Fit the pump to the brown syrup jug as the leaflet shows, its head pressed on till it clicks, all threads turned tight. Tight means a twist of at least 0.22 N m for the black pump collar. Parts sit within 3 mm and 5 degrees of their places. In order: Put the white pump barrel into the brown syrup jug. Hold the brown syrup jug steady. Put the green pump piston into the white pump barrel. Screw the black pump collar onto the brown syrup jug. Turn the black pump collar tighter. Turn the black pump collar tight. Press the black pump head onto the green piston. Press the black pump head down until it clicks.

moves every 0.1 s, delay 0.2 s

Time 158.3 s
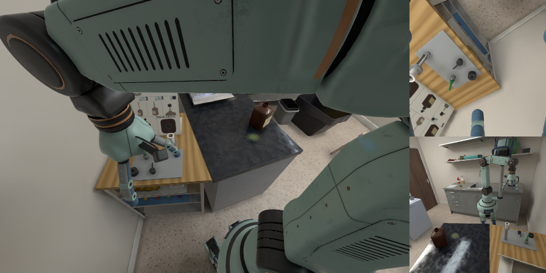C548 R462573293500600500411500453142t500418647i571541647m429541647e544504264

hold
R500496500
R500488501e500490499
R499481501501500500500e500480499
R498478502e500474498
R499484502e499476498
R501491499499500500500e499484498
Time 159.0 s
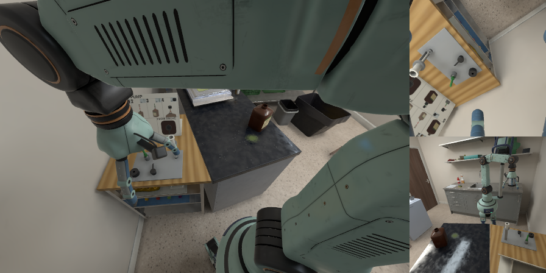C548 R462572294500600502411500453142t500418647i571541647m429541647e544506264

hold
hold
R502499497500500500500
hold
R499500502
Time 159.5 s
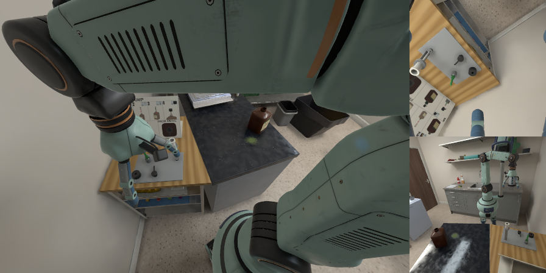C548 R462574294500600500411500453142t500418647i571541647m429541647e543504264

B501499500
B501494500
B502487500
B504479500
B505473500
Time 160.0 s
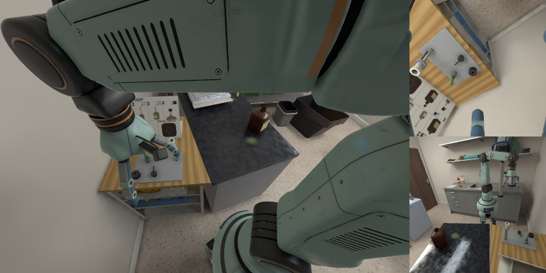C548 R462574294500600500411500453142t500418647i571541647m429541647e544504265

B506470500
B506468500
B506467501
B506468501
B505472500
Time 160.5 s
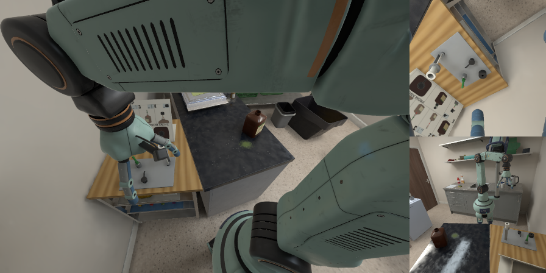C548 R462574294500600500412500453142t500418647i571541647m429541647e542504263

B504477500
B503483500
B502489500
hold
hold
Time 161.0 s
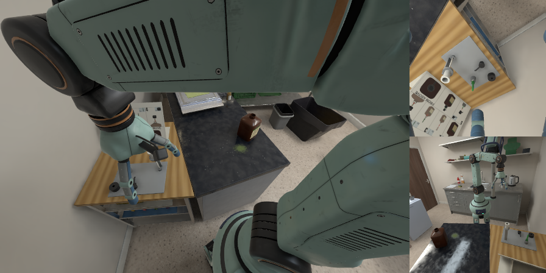C548 R462574294500600500412500453142t500418647i571541647m429541647e543504263

hold
hold
hold
R497506507t500502500i498499500m502499500
R492513514t500512500i490494500m510494500
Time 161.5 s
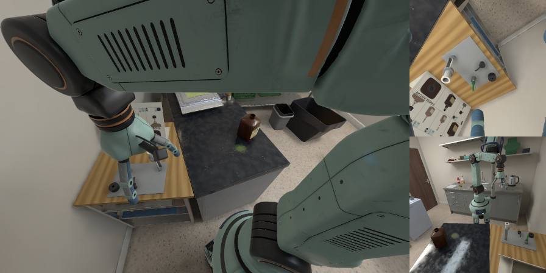C548 R462574294500600500412500453142t500418647i571541647m429541647e544504264

R486521524i490494500m510494500
R482528533t500510500i491495500m509495500
R479533539t500507499i491495499m509495499
R478535541t500506500i491495500m509495500
R477536541t500505500i491495500m509495500
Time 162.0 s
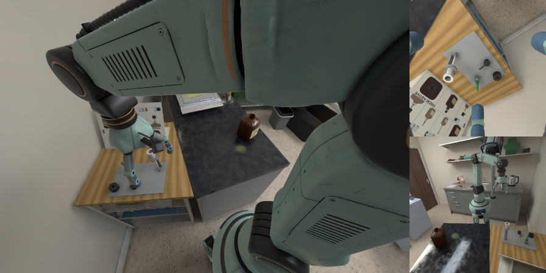C548 R454586308500600500412500453119t500432647i558534647m442534647e530505270

R477536541t500506500i490494500m510494500
R477536542t500507500i490494500m510494500
R477536542t500508500i490494500m510494500
R477536542t500508500i490494500m510494500
R477536541t500508500i490494500m510494500
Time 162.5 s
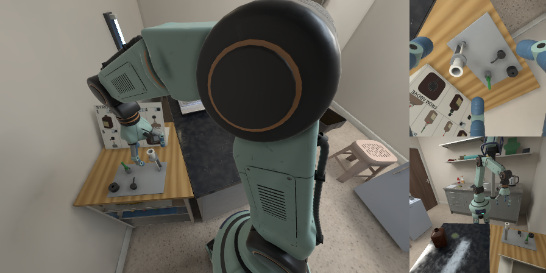C548 R442606331501600499412500453090t500442647i544525647m456525647e510514285

R478535539t500508500i496498500m504498500
R480532537t500508500i496498500m504498500
R485524528t500511500
R490516519t500505499i490494498m510494498
R495507508t500504500i498499500m502499500
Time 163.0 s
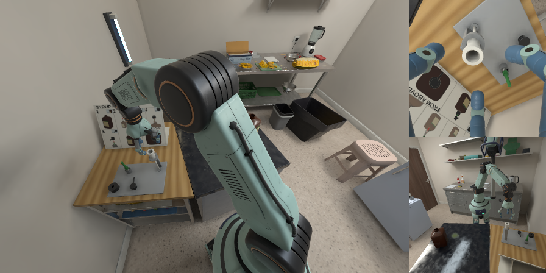C548 R432624351501600499412500453069t500455647i535520647m465520647e495528301

R498502502t500506499i493496498m507496498
Rt500503501i503502501m497502501
Rt500502500
hold
hold
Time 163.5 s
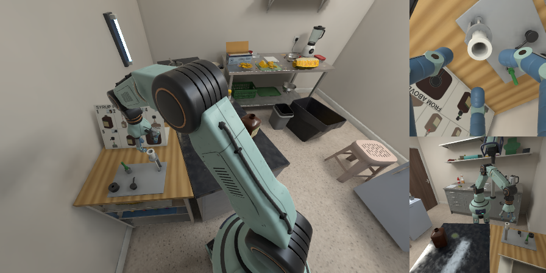C548 R430625353500600500412500453057t500461647i530518646m470518646e494530302

hold
hold
R499500500
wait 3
R501508499t500505500i495497500m505497500
R501517498
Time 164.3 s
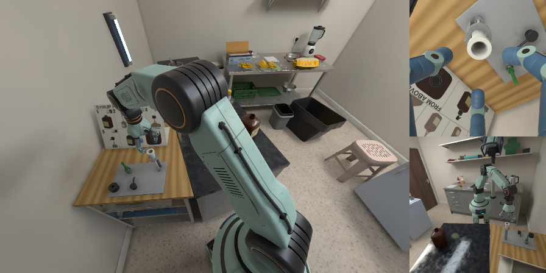C548 R430625353500600500412500453061t500461646i533519647m467519647e494530302

R500524498
R500527499i499499499m501499499
R501524499t500504499i494497498m506497498
R500518500t500503500i498499500m502499500
R500510500t500504499i494497499m506497499
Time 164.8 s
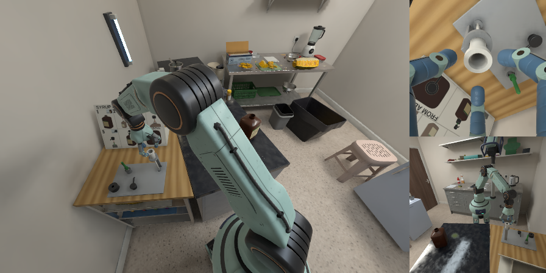C548 R430635352500600500412500453051t500466646i528516647m471516647e491533304

Rt500499501i501501501m499501501
R500500500t500500501
hold
Rt500505500i496498500m504498500
Rt500506500i496497500m504497500
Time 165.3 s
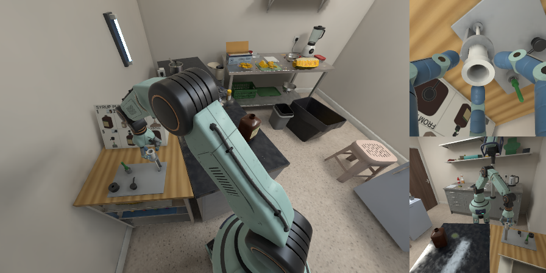C548 R430640352500600500412500453045t500469647i526515646m474515646e490535305

Rt500506500i496497500m504497500
Rt500505500i496497500m504497500
Rt500506500i496497500m504498500
Rt500502500i499499500m501499500
Rt500506497i493496497m507496497
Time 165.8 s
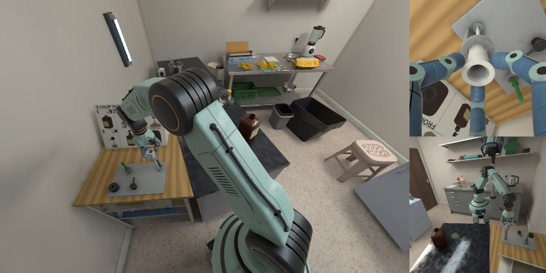C548 R430640352500600500412500453034t500476647i522513647m478513647e490535305

Rt500510495i487492493m513492493
Rt500514493i483490491m517490491
Rt500513494
Rm515491493
hold
Rt500512495
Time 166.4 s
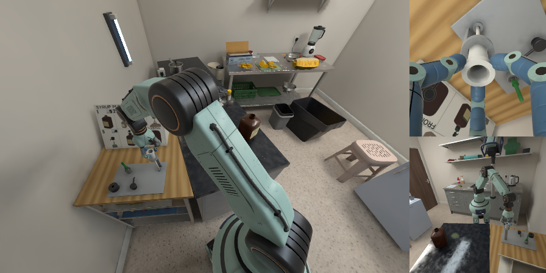C548 R430640352500600500412500453031t500477646i521512646m480512646e490535305

R500498500
R500490500
R500479500
R500467499
R500460499
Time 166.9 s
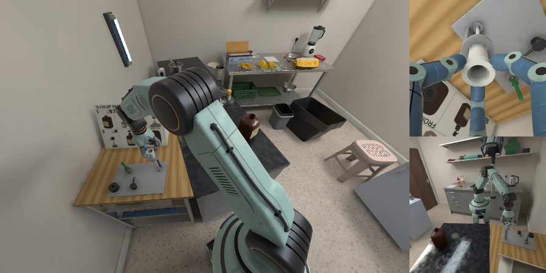C548 R430638352500600500412500453031t500477646i520512646m479512646e491534304

R500456500
R500456500
R500456500
R501456501
R504456502
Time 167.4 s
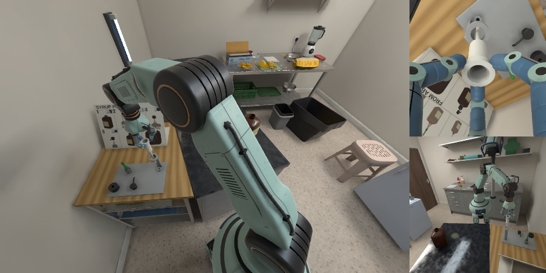C548 R430617352500600500412500453031t500477646i520513646m479512646e496528300

R511459505
R529474514
R546488523
R555494528i485489492m516492493
R556495528
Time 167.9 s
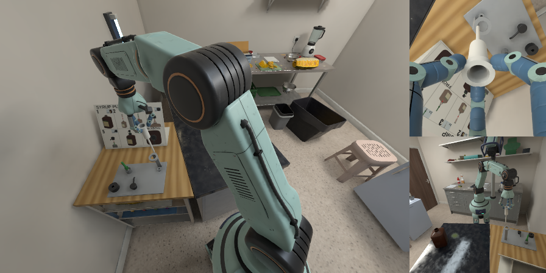C548 R437596355500600501412500453031t500477646i520513646m479512646e502522298

R556496527
R556496527
R555495527
R555495528
R555495528
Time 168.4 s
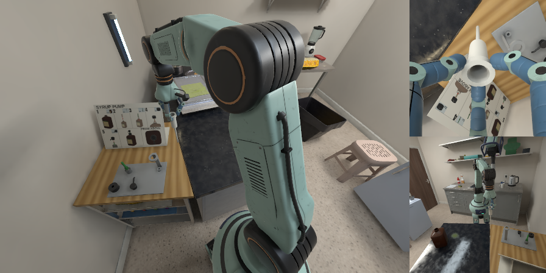C548 R467593370499600500412499453031t500477646i521512646m480513646e516517299

R555496527
R555496527
R555495528i484491492m514490493
R555495528
R555496527
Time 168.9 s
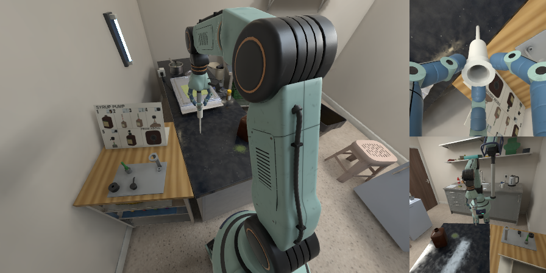C548 R498590385499600500412499453031t500477646i521511646m480513646e527516303

R555496527
R555495527
R555495528
R555496527
R555496526501500499500
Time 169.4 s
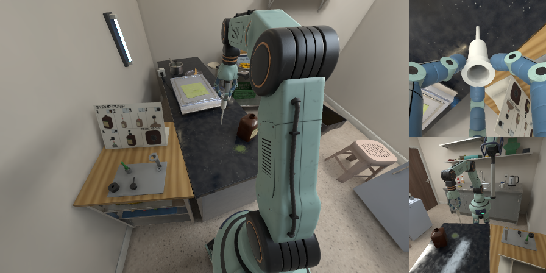C548 R531587401500600500412499453031t500477646i520512646m479512646e538523316

R554496525502500499500
R555496524503500499500
R554497522503500499500
R551499518505500499500
R546502515506500498500
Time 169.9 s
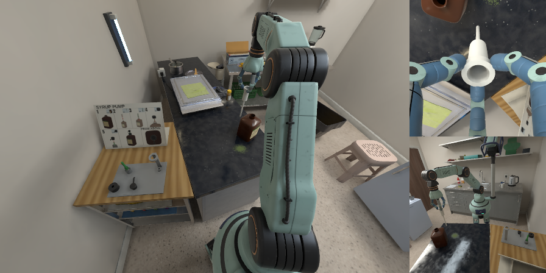C548 R558585414500600502412501453031t500477646i520512646m479512646e548532326

R534505511504500498500
R521509508502500499500
R509507505i485489492m516492493
hold
hold
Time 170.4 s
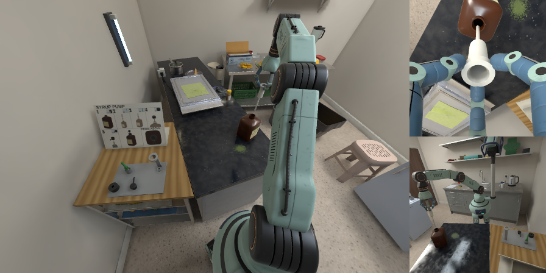C548 R580588421502600509412505453031t500477646i520512646m479512646e559541333

hold
R497508499
R495518499
R496524501499500500500
R498528504498500500500
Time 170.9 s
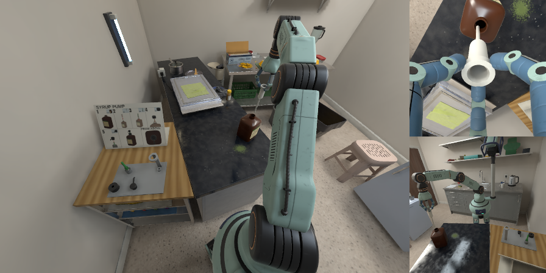C548 R580589421502600509412506453031t500477646i521511646m480513646e558541332

R500532507497500501500
R501532507497500501500i484491492m514490493
R502532506497500501500
R501532506497500501500
R501531505497500500500
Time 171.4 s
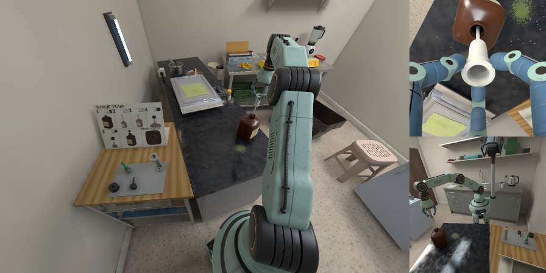C548 R579607423501600504412502453031t500477646i521512646m480512646e559547337

R501529504498500500500
R501525502
R500522500
R500524500
R500528500
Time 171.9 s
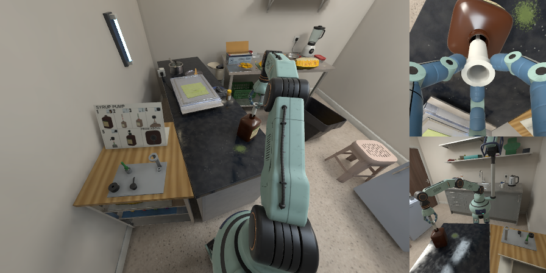C548 R580621425500600500412500453031t500477646i520512646m479511646e560554341

R500530500
R500528500
R500521500
R500513500
R500506500i485489492m516492493
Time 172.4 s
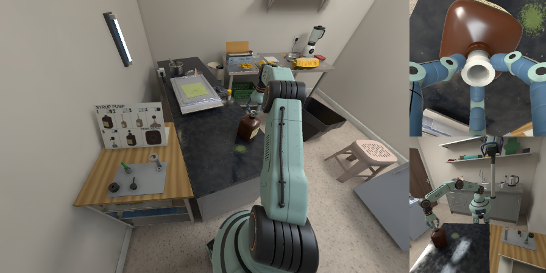C548 R580636425500600500412500453031t500477646i520512646m479511646e560556342

hold
hold
Rt500506498i492495497m508496497
R500500500t500501500i499500500m500499500
Rt500498500i502501500m498501500
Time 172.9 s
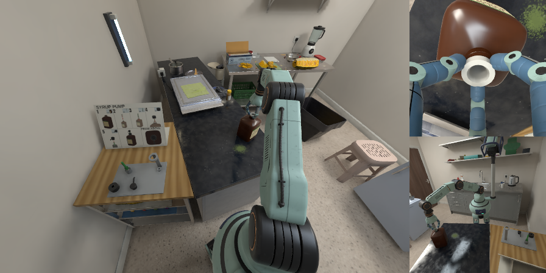C548 R580639425500600500412500453031t500477646i521512646m480512646e560557343

R500500501t500496500i503502500m496502500
R500499501t500491500i508504500m492504500
R500497500t500491500i509505500m492504500
R500489500t500494500i506503500m495503500
R498481499i502501500
